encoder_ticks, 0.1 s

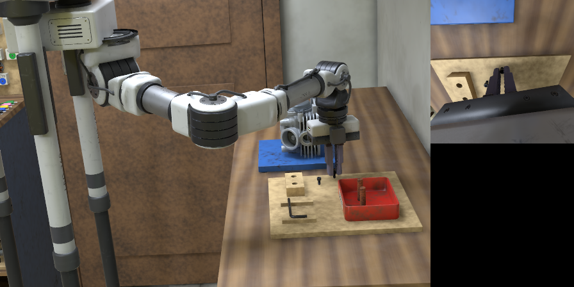R joints 52 85 -89 106 85 -92 -49, 732 5 35, 0 0 -100, 98 22 0, 9. Torso joints 650. Base. Camera 628 -1573 657, -10 94 -32, 99 8 -8
2641,3017,1030,3250,3017,1003,1488,9,650,0,0,2048

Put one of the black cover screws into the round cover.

2641,3019,1033,3250,3020,1000,1488,6,650,0,0,2048
